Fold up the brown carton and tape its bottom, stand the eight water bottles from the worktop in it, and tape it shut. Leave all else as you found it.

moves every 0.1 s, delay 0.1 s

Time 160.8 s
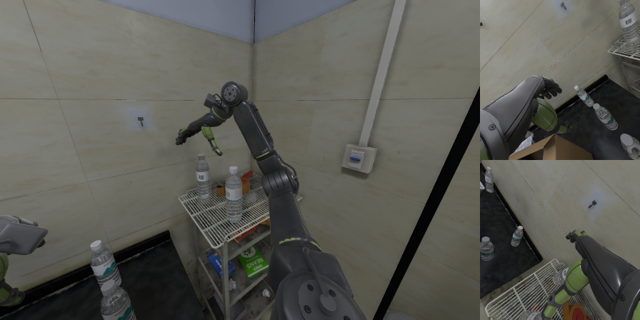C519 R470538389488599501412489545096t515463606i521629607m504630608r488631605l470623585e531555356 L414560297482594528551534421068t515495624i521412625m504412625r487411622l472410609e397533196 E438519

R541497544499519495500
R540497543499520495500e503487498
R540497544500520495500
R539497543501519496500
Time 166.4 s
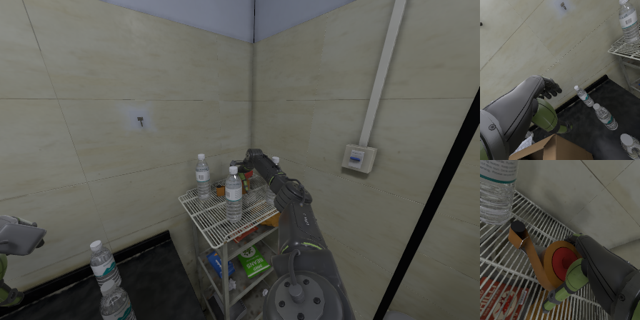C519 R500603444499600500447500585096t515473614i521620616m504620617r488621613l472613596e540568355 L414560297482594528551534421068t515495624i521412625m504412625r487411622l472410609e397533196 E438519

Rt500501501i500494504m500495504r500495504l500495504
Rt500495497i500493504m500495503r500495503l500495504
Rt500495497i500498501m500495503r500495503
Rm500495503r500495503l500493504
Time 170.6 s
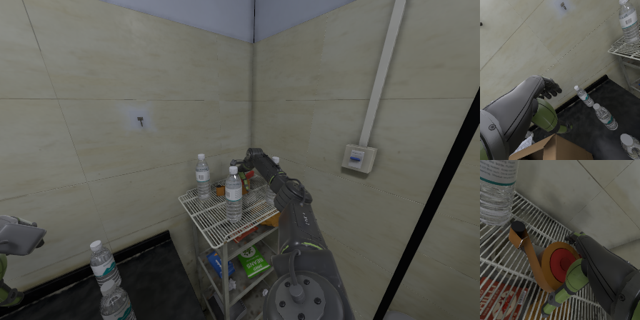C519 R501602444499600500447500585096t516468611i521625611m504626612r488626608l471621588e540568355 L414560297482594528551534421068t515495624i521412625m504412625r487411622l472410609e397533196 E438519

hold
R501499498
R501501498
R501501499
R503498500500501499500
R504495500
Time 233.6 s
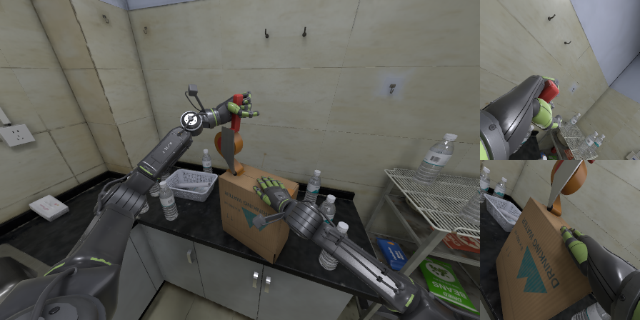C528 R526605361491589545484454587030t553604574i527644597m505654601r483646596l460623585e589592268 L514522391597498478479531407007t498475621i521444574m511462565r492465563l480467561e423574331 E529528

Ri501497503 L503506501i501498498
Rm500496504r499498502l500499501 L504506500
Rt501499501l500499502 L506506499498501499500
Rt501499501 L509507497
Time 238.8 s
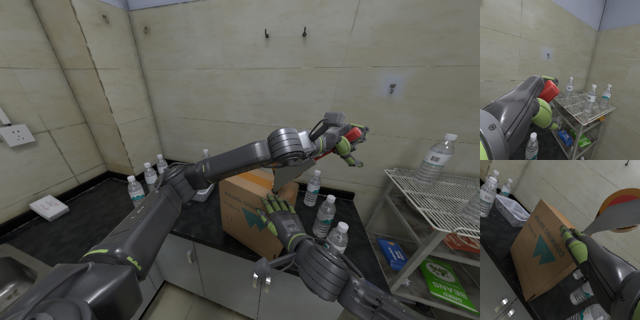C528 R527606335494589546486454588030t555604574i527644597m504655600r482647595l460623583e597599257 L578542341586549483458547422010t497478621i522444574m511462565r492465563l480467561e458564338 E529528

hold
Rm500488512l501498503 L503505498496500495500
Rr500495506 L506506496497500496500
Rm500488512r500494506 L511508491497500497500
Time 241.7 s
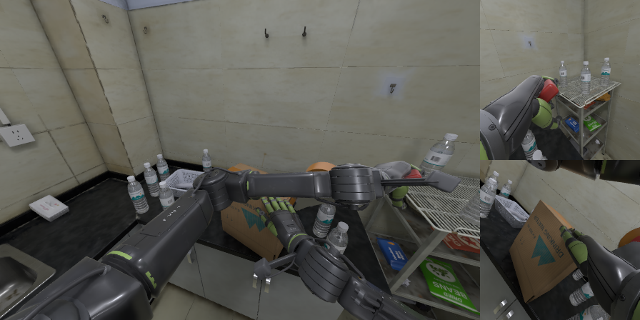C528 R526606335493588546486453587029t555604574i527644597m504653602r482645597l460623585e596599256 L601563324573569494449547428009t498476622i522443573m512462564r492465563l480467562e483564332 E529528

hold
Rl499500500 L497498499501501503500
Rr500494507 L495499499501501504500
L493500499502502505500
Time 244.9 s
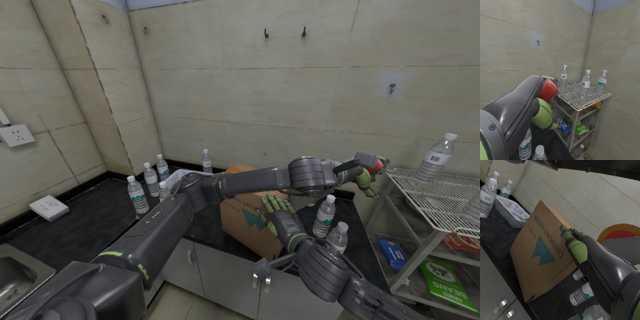C528 R526606335493588546486453587030t555604574i527644597m504654601r482645597l460623585e596599257 L586557331583553480453544423008t498476621i522443573m512462564r492465564l480467564e464572337 E529528

Rl500500501 L486488511498500498500
Rr500494506l500499501 L489492508500500499500
hold
Rl500499501 L496499503
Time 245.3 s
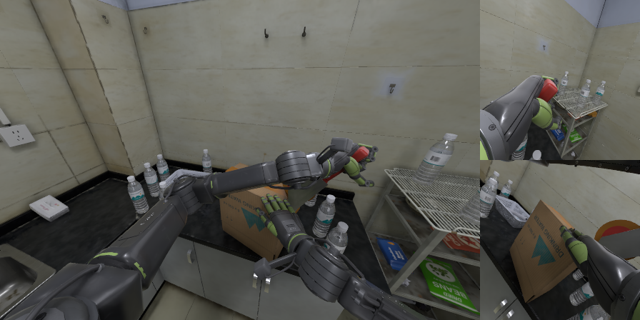C528 R526606335493588546486453587030t555604574i527644597m504654602r482645597l460623585e596599257 L582552334587544477457543420009t498477621i522443573m512462564r492465564l480467564e461574337 E529528

Rr500494507l500499500
hold
hold
Rl500500501 L501500499503500505500
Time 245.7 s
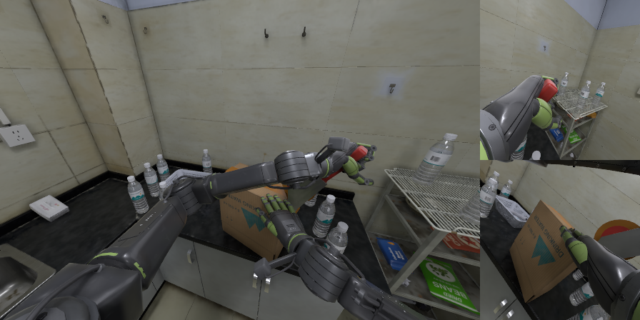C528 R526606335493588546486453587030t555604574i527644597m504654602r482645597l460622585e596599257 L582552335587544477457543420009t498476621i522443573m512462564r492465564l480467564e461574337 E529528

Rr500493507l500499502 L507499495504500506500
Rm499486513 L515497489505501507500
Rr500493506l500500501 L521494485506501508500
Rr500494506 L523490483506500508500
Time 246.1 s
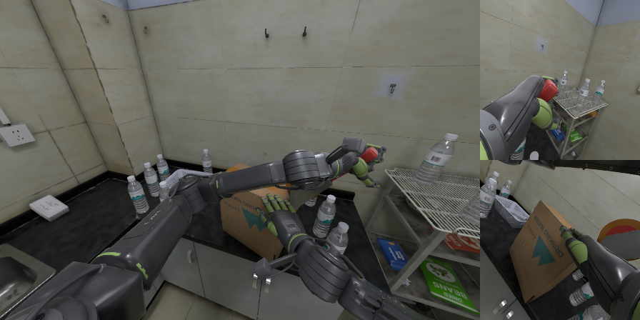C528 R527606335494588547486453587029t555604574i527644597m504653603r482644598l460623586e597599256 L589552331585549478455543422009t497476621i522443573m512462564r492465563l480467562e469570336 E529528

Rm500487512 L522484483505500507500
Rr501494506l500501499 L518476485505500506500
Rm500487512r501494506l501500500 L513468487504500505500t500499500
Rl500500499 L509462489504501503500
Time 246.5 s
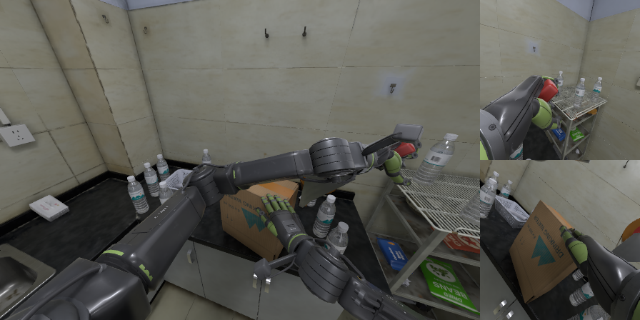C528 R526606335493588547486453587029t555604574i527644597m504653602r482645597l460623585e596599256 L597543325581555481452544424009t496477621i522443573m512462564r492465563l480467562e479560334 E529528

Rl500501499 L508458488504503501500
Rl500500499 L506454483504507497500
Rl500499501 L505451478504510493500
L503450475503513489500
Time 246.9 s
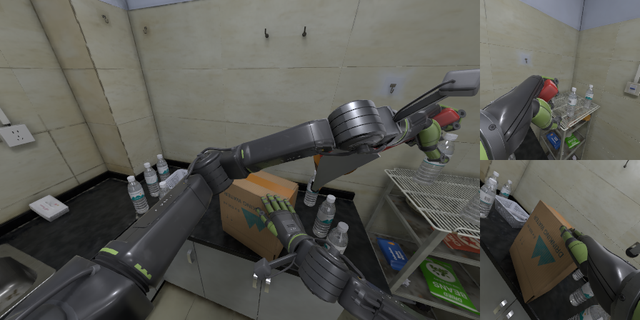C528 R526606335493588547486453587029t555604574i527644597m504653602r482645597l460623585e596599256 L600524318583550475449551431009t497476621i522443573m512462564r492465563l480467562e484549332 E529528

Rm499487512 L501449472503516486500
L497450469503517484500
L493452469503517483500
L489454468504518483500e502492497
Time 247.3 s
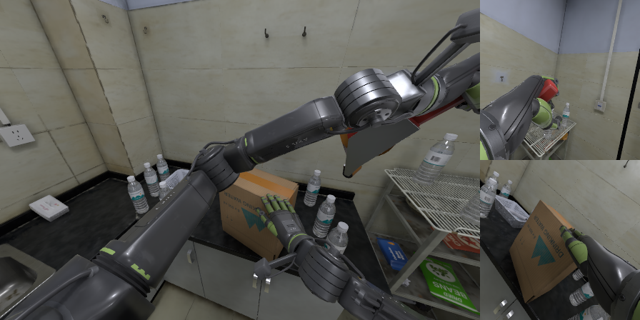C528 R526606335493588547486453587029t555604574i527644597m504653602r482645597l460623585e596599256 L600502305584530456448565445010t497477621i522443573m512462564r492465563l480467562e486547330 E529528

L486459470504517484500e497487498
Rr500494507 L486470477503513488500e492485500
L488479484502509492500e489480500
Rm499488512 L491486485502507494500e481465498
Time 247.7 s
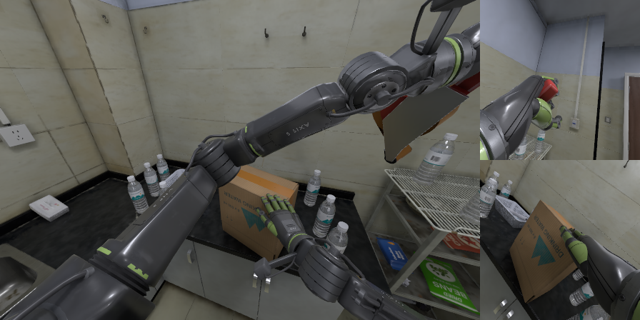C528 R526606335493588546486453587029t555604574i527644597m504653602r482645597l460623585e596599257 L595487295578515440452577457009t497476621i522443573m512462564r492465563l480467562e485541330 E529528

L491487486503506494500e473446491
Rr500494506 L488484488503506492500e477453489
L480481480503512489500e482462489
L473473475504516485500e490472490
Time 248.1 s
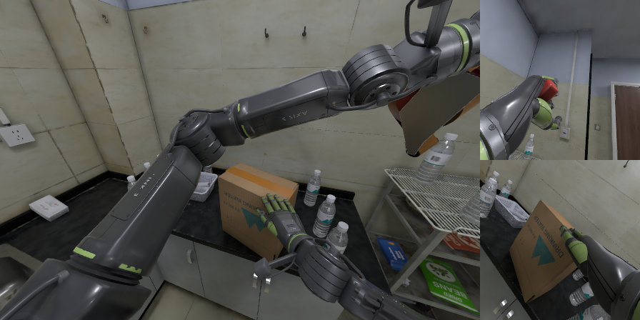C528 R526606335493588546486453587030t555604574i527644597m504654602r482645597l460623585e596599257 L590480289573506432458583463009t497477621i522443573m512462564r492465563l480467562e478525327 E529528

L468472473505518483500e496484493
L466475475505518482500e500491495
L463478478504518482500e502496497
Rr501494507 L462480481503518483500e503500498
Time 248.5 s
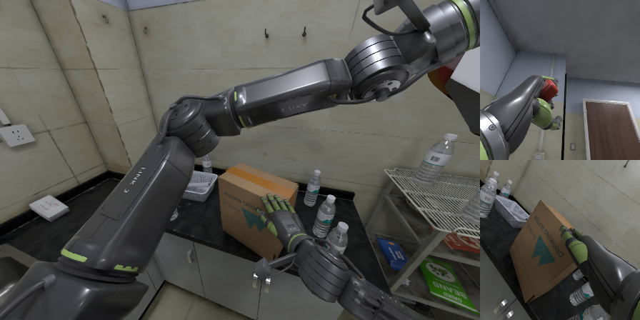C528 R526606335493588546486453587030t555604574i527644597m504654602r482645597l460623585e596599257 L575469278552493415473593476010t497477621i522443573m512462564r492465563l480467562e477522325 E529528

Rm500487513 L464483487501517486500e505502499
L469485493497517489500e506503500
Rl500499501 L477487501492516496500e506505501
Rm500488512 L485488507488516502500e505507502
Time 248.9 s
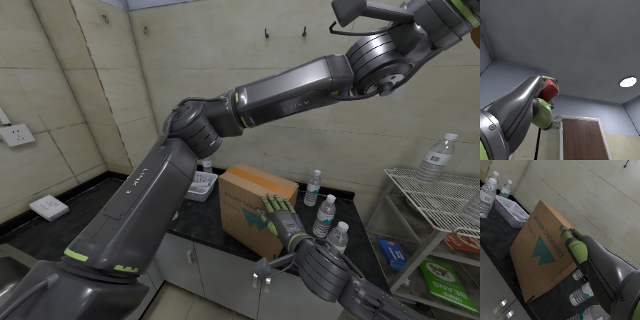C528 R526606335493588547486453587030t555604574i527644597m504654602r483645598l460623585e596599257 L561462275529480406481595474009t497476621i522443573m512462564r492465563l480467562e478524326 E529528

L490488512485515506500e504507502
Rm499488511 L492488514484515508500e504508503
Rm499487512 L494491516484515507500e504510503
Rm499488511 L496492517483515507500e504510503
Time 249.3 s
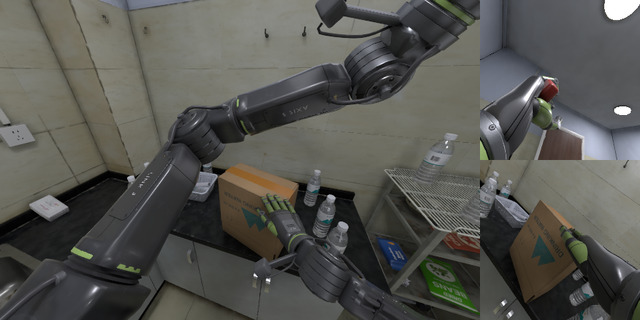C528 R526606335493588547486453587029t555604574i527644597m505653602r483645598l460623585e596599257 L557457282511459409462583458010t497477621i522443573m512462564r492465563l480467562e479528328 E529528

Rm499487512r500493506 L498493517483515507500e504511503
L498494518484515507500e504512503
Rr500494505l500501500 L499496519484515507500e502514504
Rr500494506 L501498520482515507500e503512503
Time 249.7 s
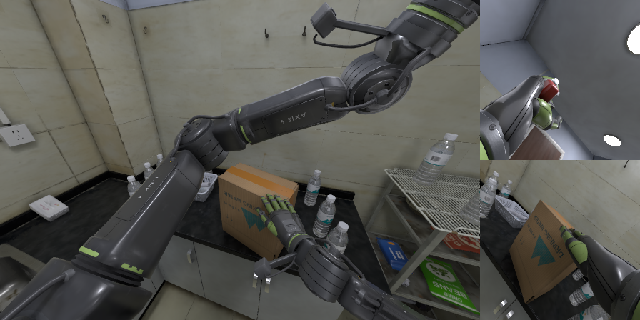C528 R526605335493588547486453587029t555604574i527644597m504653602r482645597l460623585e596599257 L557454291498437422442564450010t497477621i522443573m512462564r492465563l480467561e480533329 E529528

Rm499488512r500495506 L502500521481515506500e504513503
L503501521482515506500e504514503
R500508499r500493507 L504503521482515506500e503515503
R500506499r500494507l500498502 L505505521481515506500e502516503
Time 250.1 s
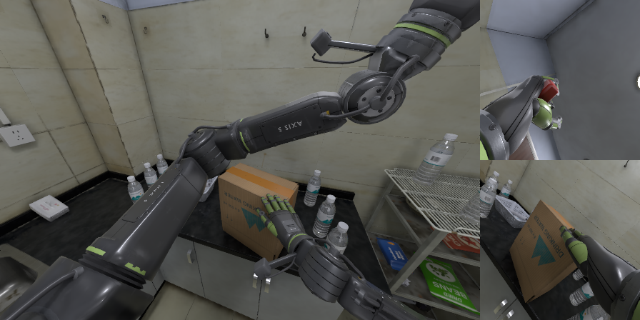C528 R526606335493588546486453587030t555604574i527644597m504654602r482645597l460624585e596599257 L558455301491418444424542450009t497476621i522443573m512462564r492465563l480467561e481539331 E529528

R500501499495501500500l500499501 L505507520480515506500e504515502
R500495498 L507509520480515505500
R502490496 L508511520480515505500
R506486492496501500500m500490509r501495504e506488503 L509513520480515506500
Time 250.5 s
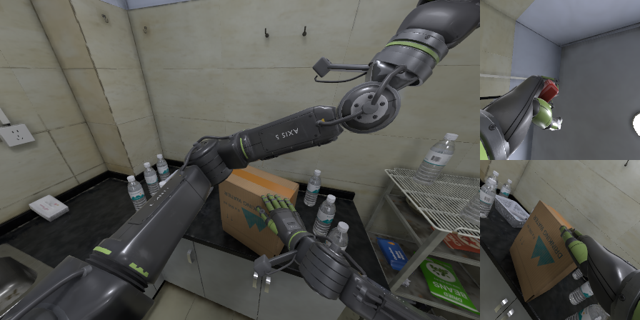C528 R527603334494589544487455588027t555604574i527644597m504648608r482640603l460622586e596597258 L561459312490404472411521460010t497477621i522443573m512462564r492465563l480467561e483545331 E529528

R514487485497502500500m500494505r500501498l500500499e514489495 L509515518479514506500
R522489479m500497502r500505494e521493484 L509517517479514505500
R529489478499501502500m500505495r500506494e526494476 L510519515479514505500
R534487480498501505500m500509492 L511521516479514505500
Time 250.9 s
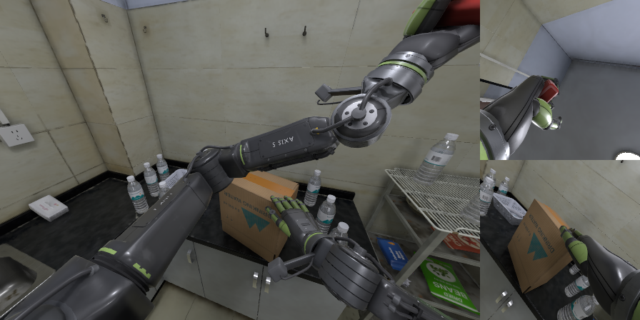C528 R536598326493590542489457590025t555604574i527644597m504644611r482643599l460622585e605594251 L566468321497400503403502477010t497477621i522443573m512462564r492465562l480467561e483551332 E529528

R538480490495503510500m500509491 L512523515478513505500
R540472501492505515500m500506494 L512526514478513505500
R541464507491507519500 L511528513477513505500
R540460508491508521500 L510529512477513505500
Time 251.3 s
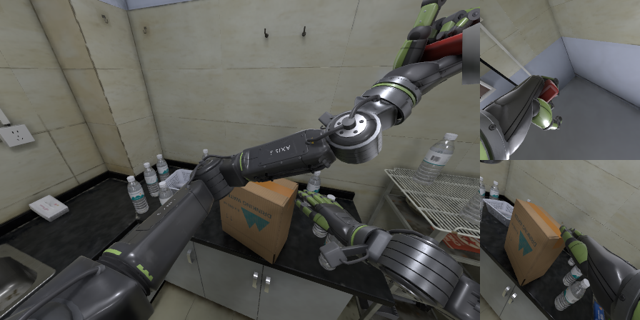C528 R552587325477591535504465594029t555604574i527644597m504653602r483645598l460622585e614587242 L572480329508406532400491497009t497476621i522443573m512462564r492465562l480467561e483558333 E529528

R537457505491508522500 L510530509477513505500
R534456501490507522500 L510532508477512506500
R532455497490507521500 L510534505477511506500
R531454495490508521500 L510535504476511506500e497507501
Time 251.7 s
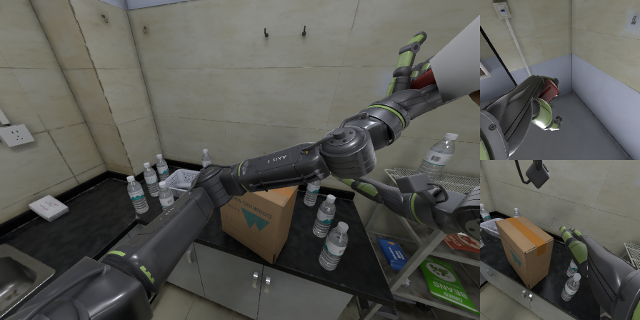C528 R567568325451583526523483596029t555604574i527644597m504653602r483645598l460622585e618579239 L578496334523421557403486519010t497477621i522443573m512462564r492465562l480467561e482564332 E529528

R530452493490508522500e506478498 L510537501475511506500e498508501
R527451490490507522500 L508538500476511506500e499512499
R525450488491507521500 L508539497476511506500
R525451486490508521500 L507542497475510507500
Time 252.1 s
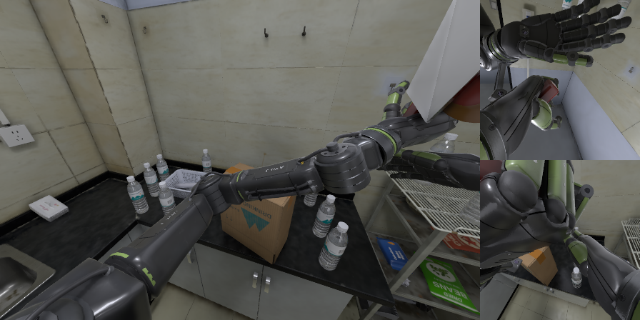C528 R579547321429567522536507593029t555604574i527644597m504653602r483645598l460622585e621570238 L583514335539446574409489540009t497476621i522443573m512462564r492465563l480467561e481570332 E529528

R523448483490508521500 L506542494476509507500
R519443479492507520500t504499500 L507550491476509508500
R518450478491506518500t503499500 L503544490477508506500t500497500
R515454477492506517500 L502541490478508506500
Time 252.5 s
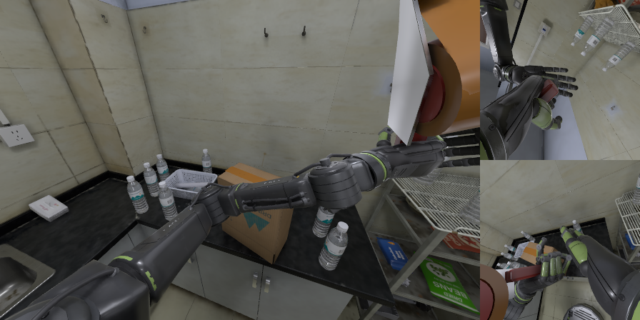C528 R589524313414544523540532586029t554604574i527644597m504653602r483645598l460622585e622559238 L586535332553477581416497554009t497477621i522443573m512462564r492465563l480467561e480579331 E529528

R511463480494505513500 L501533492482506506500
R506475486496503509500 L500522494487504505500
R502487493498501505500 L500510497493502503500
L499502499497501502500
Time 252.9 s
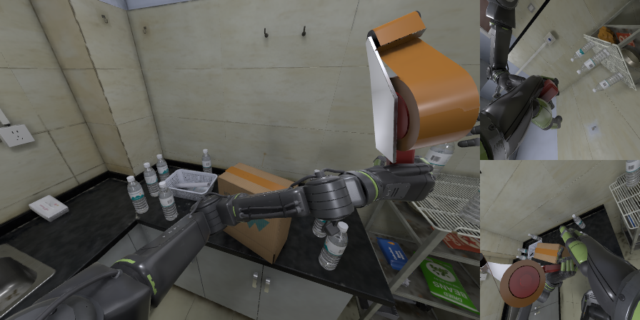C528 R593512307409532525538543582030t555604574i527644597m504653602r483645598l460622585e622553237 L588547329560495580420504560010t497477621i522443573m512462564r492465563l480467561e479584330 E529528

hold
L498498500499500503500
hold
R498498499
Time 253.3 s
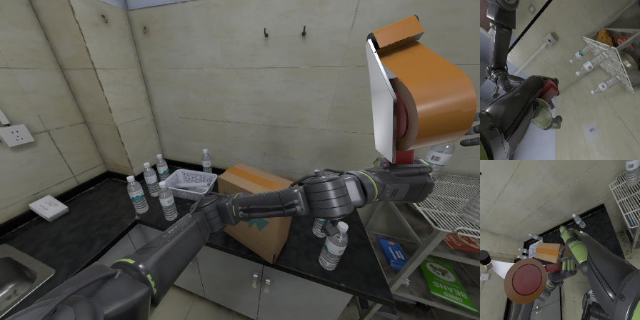C528 R593512307409532525538543582030t555604574i527644597m504653602r483645598l460622585e622553237 L588547329560496580420503560009t497476621i522443573m512462564r492465563l480467561e479583330 E529528

L498498499
hold
hold
hold
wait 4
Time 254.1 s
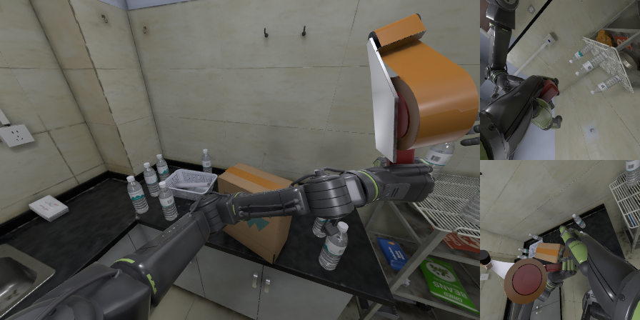C528 R593512307409532525538543582030t555604574i527644597m504653602r483645598l460622585e622552237 L588547329560496580420503560009t497476621i522443573m512462564r492465563l480467561e479583330 E529528

hold
hold
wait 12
R497500499 L498498499
hold
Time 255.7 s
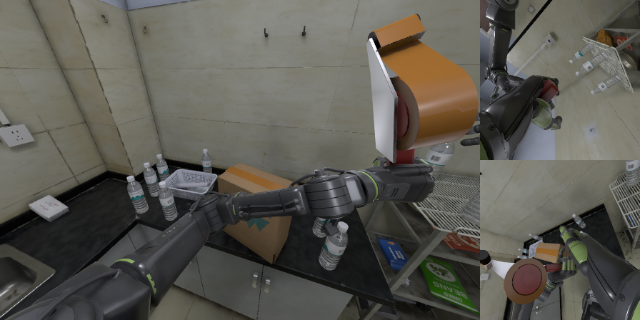C528 R593512307409532525538543582030t555604574i527644597m504653602r483645598l460622585e622553237 L588547329560496580420503560009t497477621i522443573m512462564r492465563l480467561e479583330 E529528

R498499499 L498498499499500500500
hold
hold
R498498499
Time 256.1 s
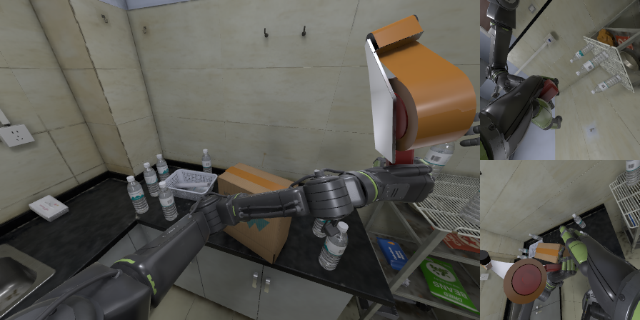C528 R593512306409532525538543582030t555604574i527644597m504653602r483645598l460622585e622553237 L588547329560496580420504560010t497477621i522443573m512462564r492465563l480467561e479583330 E529528

hold
L498498499500500500500
R497500500
R497501501500500499500 L498496499500499501500
R496504502501500497500 L498492500502499501500
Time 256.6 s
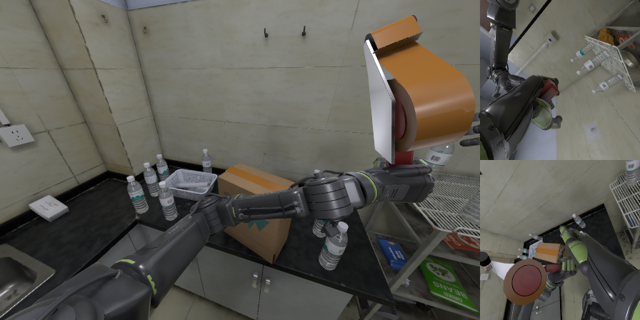C528 R592513307409533525538543582030t555604574i527644597m504653602r483645598l460622585e622553237 L588547329559494580420504560009t497476621i522443573m512462564r492465563l480467561e479584330 E529528

R495507503502499496500 L497489501504499500500
R495509505502499496500 L497488503505498500500
R493512507502498495500 L497486503505498499500
R491517510503497493500 L497482503507497499500
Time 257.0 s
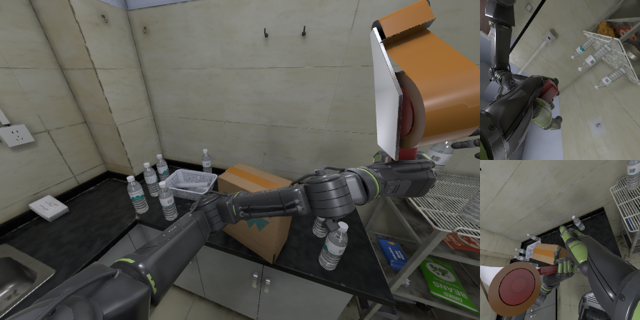C528 R591517309411538525539538584030t555604574i527644597m504653602r483645598l460622585e622555238 L587542330557486581418501558009t497477621i522443573m512462564r492465563l480467561e479582330 E529528

R490520511503497492500 L496477504508496499500
R490522510504497491500 L496475504509496499500
R489522509505497491500 L497476503510496499500
R488522510504497491500 L497476503510496499500
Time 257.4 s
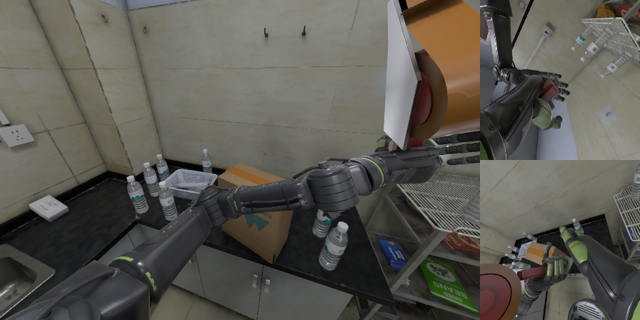C528 R588527314415548523539528588030t555604574i527644597m504653602r483645598l460622585e622561238 L586532332552472581415495553010t497477621i522443573m512462564r492465563l480467561e480577331 E529528

R492513506 L497485502
R496503501501500498500
R499498499
R503495497
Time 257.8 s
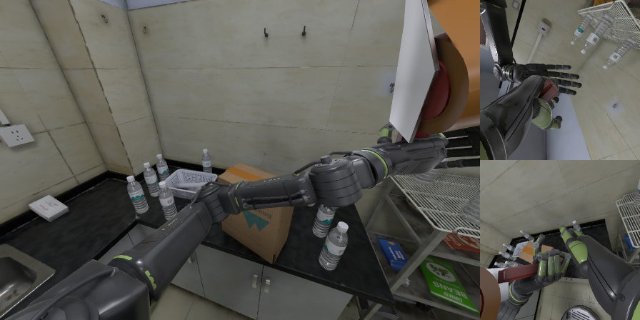C528 R586531316417552523540524589030t555604574i527644597m504653602r483645598l460622585e621563239 L586528333550467580414493551009t497476621i522443573m512462564r492465563l480467561e480575331 E529528

R508492496
R515486493
R520479491
R517469488
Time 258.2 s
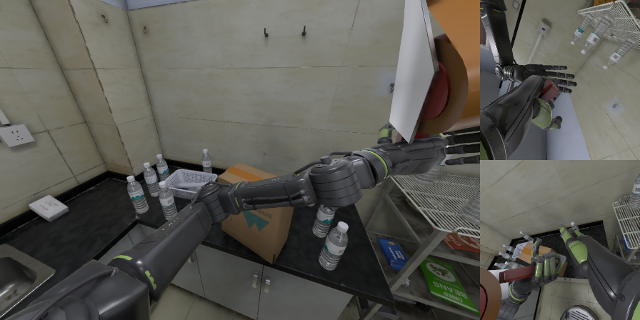C528 R593526313417551523540524588030t555604574i527644597m504653602r483645598l460622585e622559238 L586528333550467580414493551010t497477621i522443573m512462564r492465563l480467561e480575331 E529528

R511461485
R504455483
R498451482501500501500
R493453481504499503500
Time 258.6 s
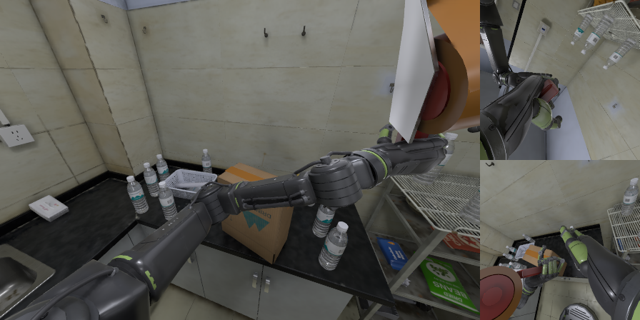C528 R596507306417551523540524589030t555604574i527644597m504653602r483645598l460622585e620545239 L586528333550467580414493551009t497476621i522443573m512462564r492465563l480467561e480575332 E529528

R490460481507498505500
R489468482509497508500
R488474484510497509500
R489481487509498508500
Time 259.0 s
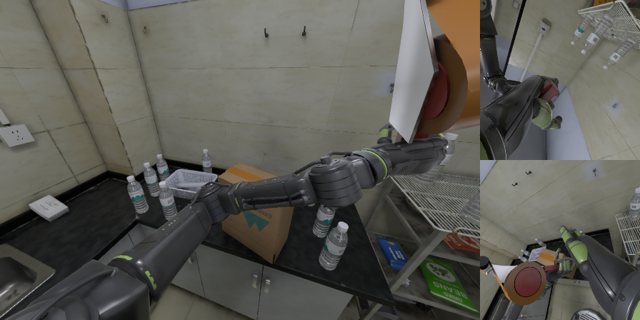C528 R592493299411539526534517593030t556604574i527644597m504653602r483645598l460622585e620541239 L586528333550467580414493551009t497477621i522443573m512462564r492465563l480467561e480575332 E529528

R491487491507498506500
R494493495
hold
R497499499
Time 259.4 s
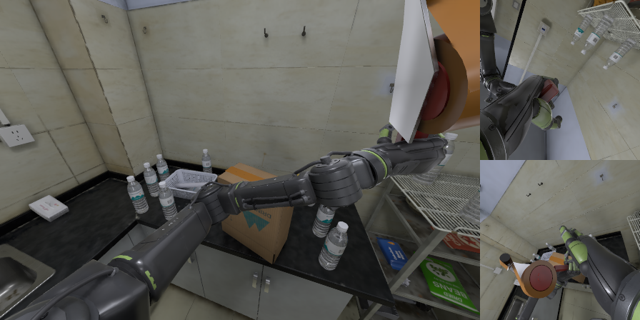C528 R590489297409533526532512594030t556604574i527644597m504653602r483645598l460622585e620543238 L586528333550467580414493551010t497477621i522443573m512462564r492465563l480467561e480575332 E529528

hold
hold
B503496504
B508488512
B515478522
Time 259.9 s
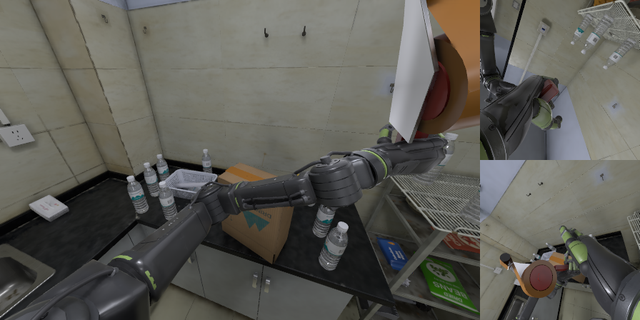C528 R590489297409533526532512594030t556604574i527644597m504653602r483645598l460622585e622543239 L586528333550467580414494551009t497476621i522443573m512462564r492465563l480467561e482575332 E529528

B522469530
B528462538
B533456544
B537452549
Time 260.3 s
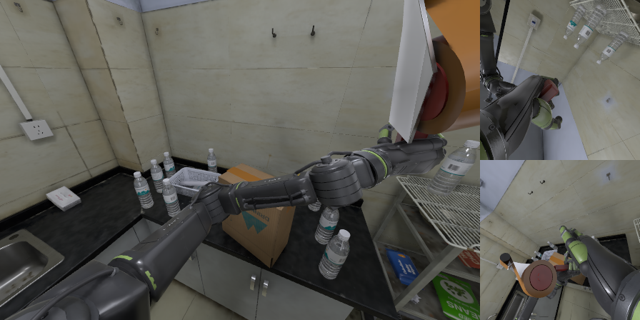C528 R591489297409533526532513594030t556604574i527644597m504653602r483645598l460622585e624543241 L586528333550467580414493551009t497477621i522443573m512462564r492465563l480467561e483576332 E529528

B539449552
B539448554
B539448554
B538450552
